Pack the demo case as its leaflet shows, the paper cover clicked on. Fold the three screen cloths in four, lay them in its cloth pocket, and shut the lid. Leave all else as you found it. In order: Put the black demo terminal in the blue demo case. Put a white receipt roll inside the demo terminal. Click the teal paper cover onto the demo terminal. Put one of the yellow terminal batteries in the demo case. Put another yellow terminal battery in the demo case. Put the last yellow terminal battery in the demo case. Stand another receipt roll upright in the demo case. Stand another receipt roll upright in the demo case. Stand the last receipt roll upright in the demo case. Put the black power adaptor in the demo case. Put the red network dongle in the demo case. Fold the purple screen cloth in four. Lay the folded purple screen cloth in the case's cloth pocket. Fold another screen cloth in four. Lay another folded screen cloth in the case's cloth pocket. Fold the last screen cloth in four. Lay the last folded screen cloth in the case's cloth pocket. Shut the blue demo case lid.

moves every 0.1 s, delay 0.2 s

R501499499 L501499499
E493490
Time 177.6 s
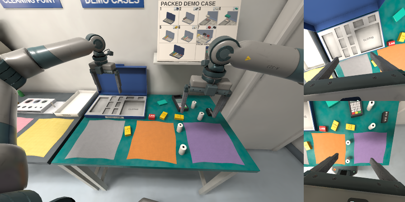C539 R553582338500600500598500480128e629527303 L435586391500600500598500480128e376531330 E511539

E478465
E458433
E442408
E437401
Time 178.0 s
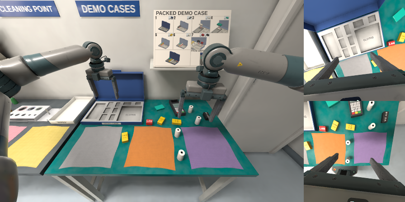C532 R544584340500600500599500488128e623529311 L423588384500600500599500488128e369533319 E507532

E445415
E465445
hold
hold
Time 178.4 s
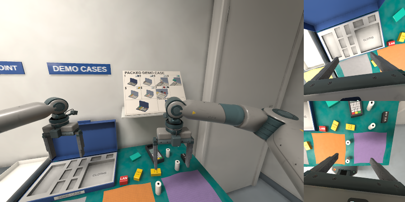C510 R517592345500600500599500512128e601537335 L389596358500600500599500512128e352541282 E493510

hold
hold
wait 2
R499484515506499501500
R498468531512498503500
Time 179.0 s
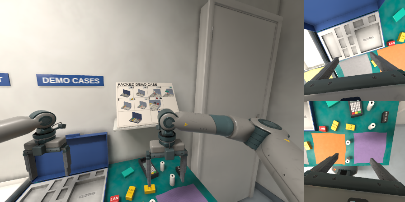C508 R515593345500600500599500514128e599537337 L386596356500600500599500514128e351542279 E492508

R497456541515498504500
R497454543516498504500
R497454544517498504500
R497453544517498504500e498480494
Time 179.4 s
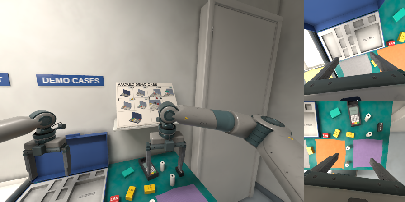C508 R514582356497599513599501516128e599532336 L386596356500600500599500514128e351542279 E492508

R498453544517498503500
R498453544517498503500
R497453544517498504500
R497453544517498504500
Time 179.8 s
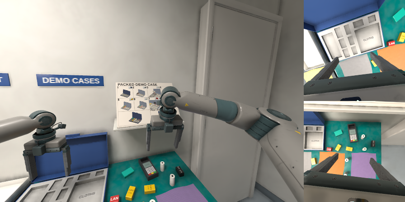C508 R513565372492594533598502519128e598525333 L386596356500600500599500514128e351542279 E492508

R497453543517497504500
R497453543518497504500
R497452543518498504500
R497451543517498504500
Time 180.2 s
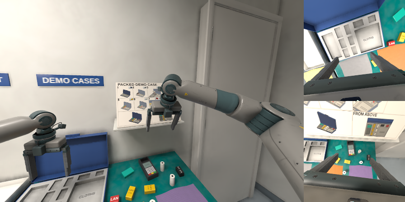C508 R511548389486585550597502522128e597521332 L386597356500600500599500514128e351542279 E492508

R497451543517498504500
R497451543517498504500
R497451542518498504500
R497451542518498504500
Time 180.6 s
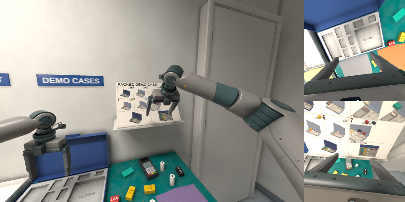C508 R510531405481573566597502525128e594518332 L386597356500600500599500514128e351542279 E492508

R497451542518498504500
R497454539516498504500
R498468526512498503500
R500484512
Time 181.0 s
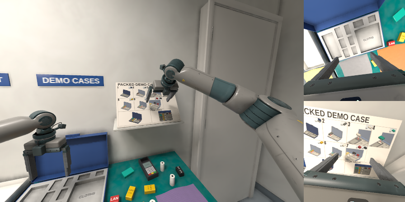C508 R509514421476557579596501528128e590515332 L386596355500600500599500514128e351542279 E492508

hold
hold
hold
hold
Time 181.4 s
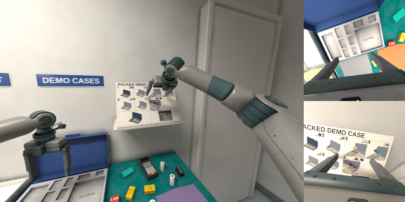C508 R508508426474550583596500530128e590516332 L386596355500600500599500514128e351542279 E492508

hold
R501499498
hold
R502498498
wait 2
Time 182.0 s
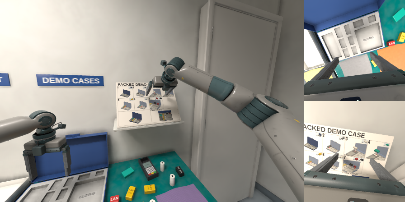C508 R508508425474550583596500530128e590516332 L386596355500600500599500514128e351542279 E492508

hold
R513509489496502500500
R524519478493505500500
R533526471491506500500
R534528470490506500500
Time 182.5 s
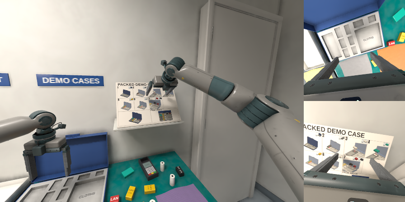C508 R512511422476553582596501527128e594516331 L386597355500600500599500514128e351542279 E492508

R534528470489506500500
R533529470489506499500e524504490
R534528470489506499500 L500499499
R535528470489506500500
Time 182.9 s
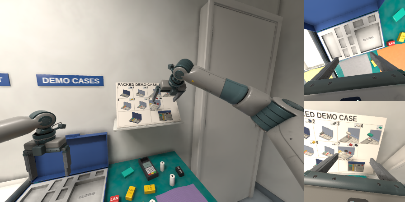C508 R522520413482561577598504520128e604518328 L386596355500600500599500514128e350542279 E492508

R535529470489506500500
R536531470489506500500
R536532470489507499500
R537533469489507500500
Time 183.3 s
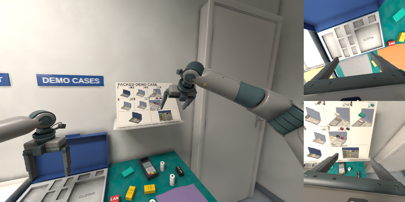C508 R534530403487570570599506512128e614521323 L386596355500600500599500514128e350542279 E492508

R538535469489506500500
R539536469489506500500
R540537469489506500500
R540537469489506499500
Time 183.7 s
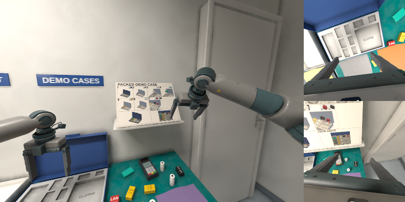C508 R548543392493579561600507503128e624527318 L386596356500600500599500514128e350542279 E492508

R540537470489507499500
R539537470489507500500
R539537469489506500500
R540537469489506500500e526519477
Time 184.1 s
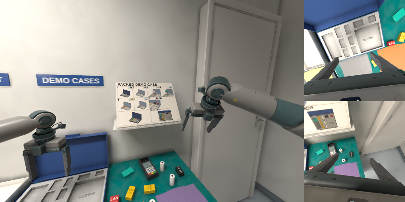C508 R562557381498586551600506494128e635534311 L386596356500600500599500514128e350542279 E492508

R540537469489506500500e525517475
R539536469490507500500
R539536468490506500500
R539536469490506500500
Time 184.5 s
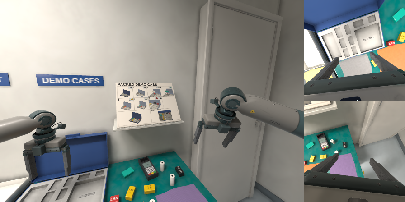C508 R578572369501593538599505484128e645541301 L386596356500600500599500514128e350542279 E492508

R539537469489506500500
R539536469489507499500
R538536469489507499500
R536534470490506500500
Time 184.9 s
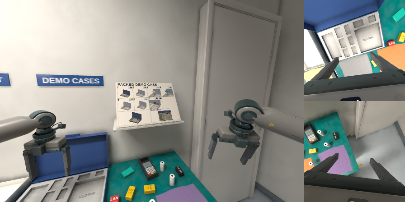C508 R591584359503596527597503477128e653549291 L386596356500600500599500514128e350542279 E492508

R525523479493504500500
R512510489
hold
hold
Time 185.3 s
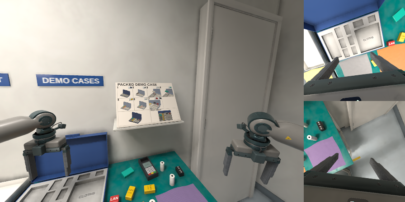C508 R602595350505599517596500471128e657553282 L386596356500600500599500514128e350542279 E492508

hold
hold
hold
hold
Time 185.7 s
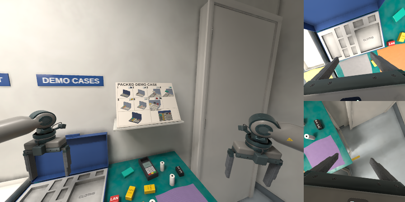C508 R602595350505599516596500471128e657553282 L386596356500600500599500514128e350542279 E492508

hold
R499498499
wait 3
B501499501
B507495511
B518488528
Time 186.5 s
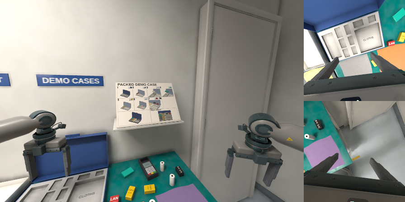C508 R602595350505599516596500471128e657553283 L386596356500600500599500514128e350542279 E492508

B529482543
B533480548
B530482543
B519488528
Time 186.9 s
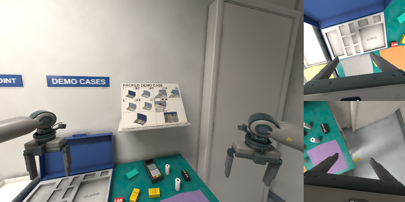C508 R602595351505599516596500471128e657553289 L386596357500600500599500514128e350542280 E492508

hold
hold
hold
hold
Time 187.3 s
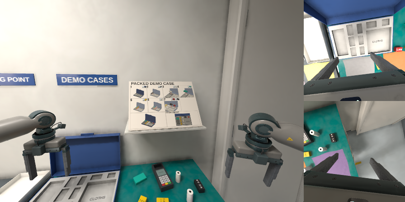C508 R602595349505599516596500470128e657553281 L386596355500600500599500514128e349541277 E492508

hold
hold
hold
hold
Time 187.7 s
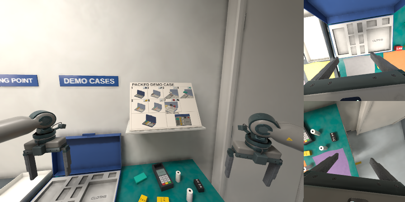C508 R602595350505599516596500471128e657553283 L386596356500600500599500514128e350542279 E492508

hold
hold
R500500500
hold
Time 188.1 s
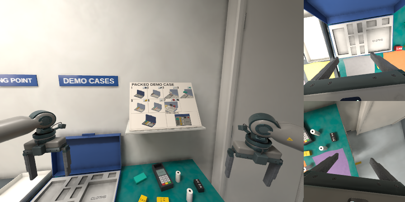C508 R602595350505599516596500471128e657553283 L386596356500600500599500514128e350542279 E492508

E502505
R500498498 E511527
E525558
E538588
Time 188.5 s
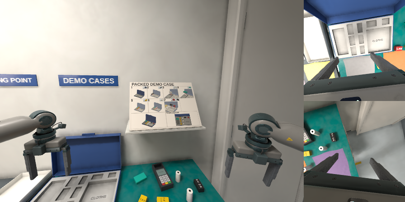C509 R603595350505599516595500470128e657553282 L387596356500600500599500513128e350541280 E492509

E545602
E542596
E531570
hold
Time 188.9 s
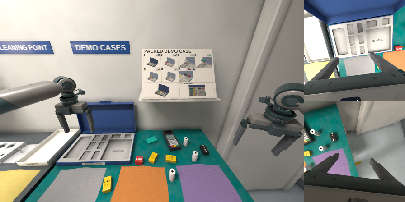C529 R621587335508599515590500456128e664546259 L408589375500600500600500498128e360534305 E501529

hold
hold
hold
hold
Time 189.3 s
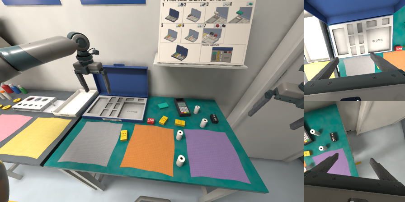C540 R629584327509599514586500448128e666542248 L420585384500600500599500489128e367531319 E506540

hold
L503500498500500500468
L518504496502499500500
L535509493505499500500
L547512491506498500500
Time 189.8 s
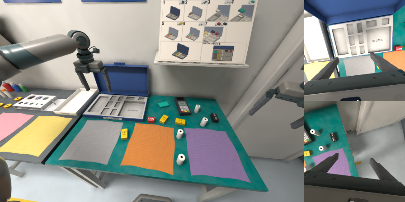C540 R629584326509599514586500448128e666542248 L422586384500600500599500490098e368531319 E506540

L551513489506498499500
L553513489506498499500e519498516
L552513490506498499500
L552512490506498499500
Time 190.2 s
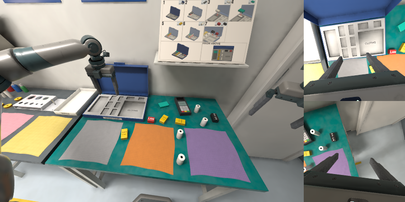C540 R629584326509599514586500448128e666542248 L440591381500600508600501492096e372531324 E506540

L551513490506498499500
L551513489506498499500
L551513489506498499500
L551512490507499499500e534500521
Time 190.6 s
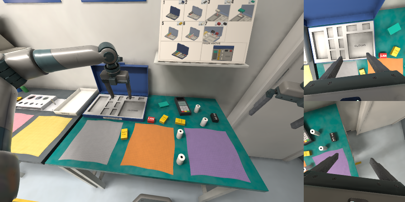C540 R629584326509599514586500448128e665542248 L459596377500599516600501495096e382531331 E506540

L550512491507499499500e535499520
L549512492506498499500e539500520
L549512493506498499500e542503520
L549511495506498499500e543504519
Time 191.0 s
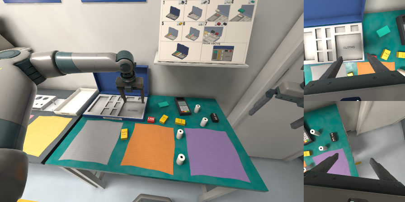C540 R629584326509599514586500448128e665542248 L477600374500597524600501497096e395531339 E506540

L548510497506499499500e543503517
L546510498505499499500
L546509499503499499500
L545509500
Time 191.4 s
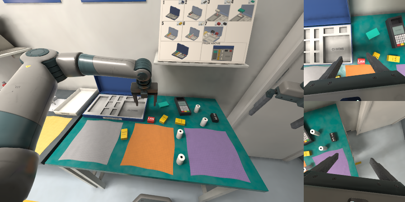C540 R629584326509599514586500448128e665542248 L495605373500595531600501499096e411532345 E506540

L545509502501499499500
L544508503501498499500
L543507504e547506506
L542507506501499500500e546506504
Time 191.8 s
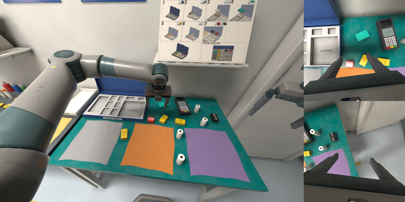C540 R629584326509599514586500448128e665542248 L512608374499595532600500501096e428534349 E506540

L542508507501499500500e545506502
L542507507e545509501
L542506507502499499500e544508499
L542506507502499499500e544508497
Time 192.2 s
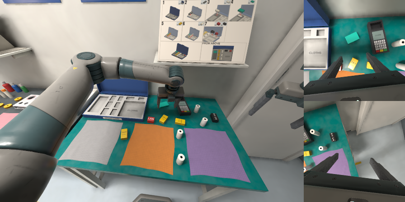C540 R628584326509599514586500448128e665542248 L528612376498595532600501503096e444536350 E506540

L542507507
L542507507501499499500
L542507507501499499500
L542507507502499500500
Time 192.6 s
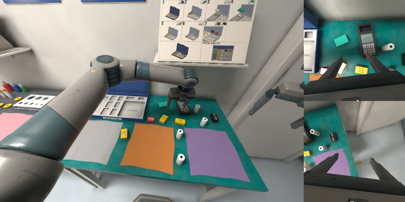C540 R628584326509599514586500448128e665542248 L545615380498594533600500505096e460539348 E506540

L539506507502499500500
L527504504
hold
hold
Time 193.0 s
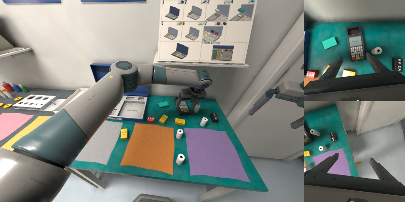C540 R628584326509599514586500448128e665542248 L557617382497594534600501506096e475543345 E506540

hold
hold
hold
hold
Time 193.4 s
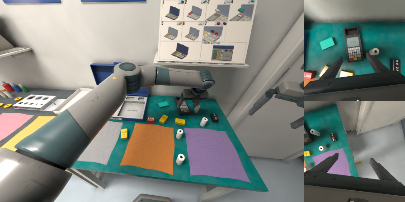C540 R628584326509599514586500448128e665542248 L558617382498594534600500506096e476543344 E506540

L499498499
L498497499
hold
hold
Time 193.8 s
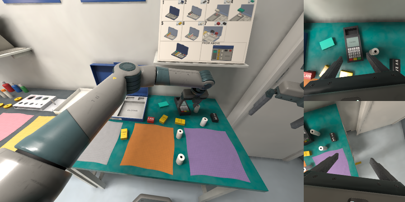C540 R628584326509599514586500448128e665542248 L558617382498594534600500506096e476543344 E506540

hold
L499504506e505503499
L499509514e505506498
L498513519
L497514520
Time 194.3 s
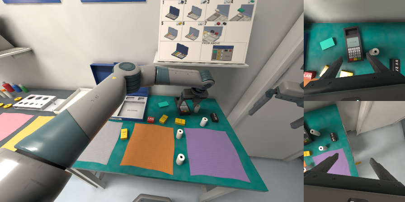C540 R628585326509599514586500448128e665542248 L558618383498594534600500506096e476544344 E506540

L498513520500499499500
L498513518
L498511514
L498510510
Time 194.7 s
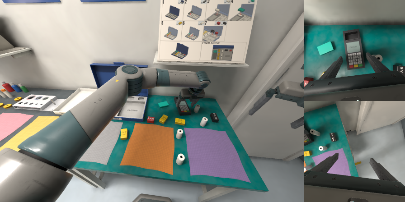C540 R628584326509599514586500448128e665542248 L558623391498594534600500507096e478548344 E506540

L499509507
L499508505
hold
L499502500
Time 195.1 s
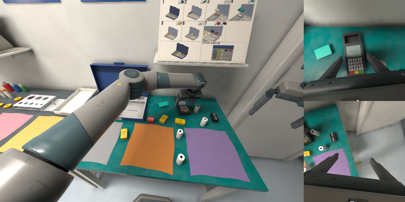C540 R628584326509599514586500448128e665542248 L558627395498594534600500507096e479551344 E506540

hold
L498499499500500500460
L498499499500500500460
L499499499500500500460
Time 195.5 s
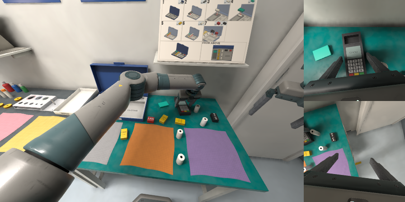C540 R628584326509599514586500448128e665542248 L558628395498594534600500507084e479552344 E506540

L499499499500500500490
L499499499500500500490
L499499499500500500490
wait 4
L499494498
L499489496
L499484495
L499483494
